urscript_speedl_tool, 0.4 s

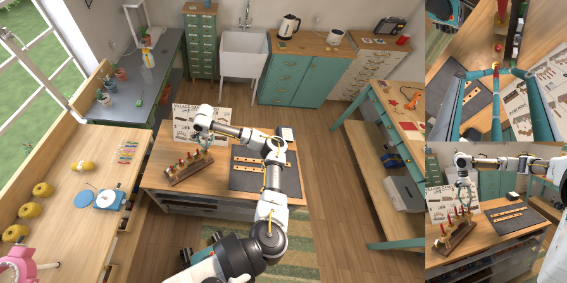R -36 959 598, 0 100 -6, -17 6 98, 10, tips 0 -11 200, 10 5 200, -9 6 199. Base. Camera 1174, 0 83 56, 100 -1 0

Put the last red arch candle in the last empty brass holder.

speedl(in_tool([0.000, 0.000, 0.001, 0.00, 0.00, 0.00]), a=5)
rq_move(234)
set_thumb([0.000, -0.017, 0.003])
set_index([0.026, 0.013, 0.007])
set_middle([-0.023, 0.012, 0.006])
set_base([0.000, 0.000, 0.000])
